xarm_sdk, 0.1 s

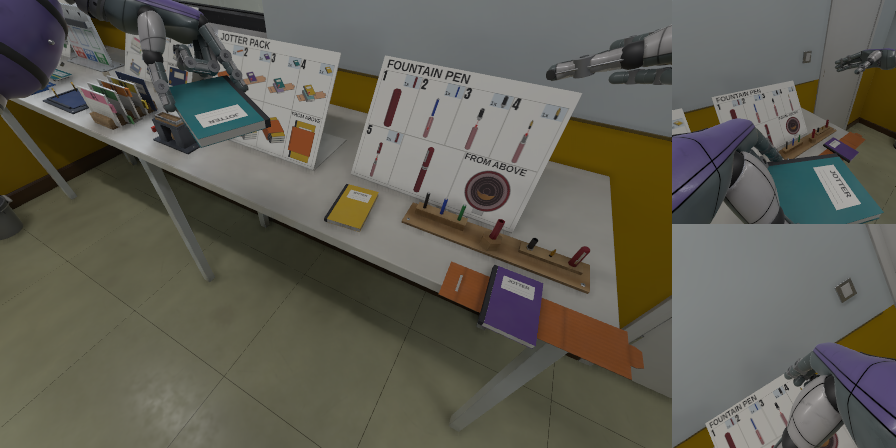R 546 -164 400, 65 64 -40, 70 -71 0, 96, tips 15 -12 123, 21 105 124, 4 106 126, -12 107 122. L 500 287 342, -36 -44 -82, -76 65 -1, 58, tips 14 2 125, 14 -96 126, 6 -45 63, -10 -43 56. Base. Head 14 46. Camera 140 19 511, 68 17 -72, 24 -97 0
right.set_servo_cartesian([545.6, -164.1, 399.7, 179.4, -66.2, 45.3])
right.set_gripper_position(850)
right.move_thumb(15.2, -12.3, 123.0)
right.move_index(21.2, 105.5, 124.3)
right.move_middle(3.6, 106.0, 125.7)
right.move_ring(-12.5, 107.0, 121.7)
left.set_servo_cartesian([499.6, 287.4, 342.5, -179.0, -35.0, -131.0])
left.set_gripper_position(513)
left.move_thumb(14.0, 2.2, 124.8)
left.move_index(14.5, -96.4, 126.3)
left.move_middle(6.3, -45.1, 63.0)
left.move_ring(-9.9, -42.8, 55.6)
base.move(0.0, 0.0, 0.0)
head.move(13.8, 45.8)

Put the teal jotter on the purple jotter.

right.set_servo_cartesian([545.4, -163.7, 399.4, 179.4, -66.2, 45.4])
right.move_thumb(15.5, -12.2, 123.4)
right.move_index(21.2, 105.6, 124.4)
right.move_middle(3.6, 106.2, 125.7)
right.move_ring(-12.4, 107.3, 121.7)
left.set_servo_cartesian([499.6, 288.0, 342.6, -179.0, -35.1, -131.0])
left.set_gripper_position(380)
left.move_thumb(15.9, -38.6, 121.9)
left.move_index(17.3, -56.5, 125.8)
left.move_middle(6.3, -45.2, 63.1)
left.move_ring(-9.9, -42.8, 55.5)
base.move(-18.7, -26.7, 0.6)
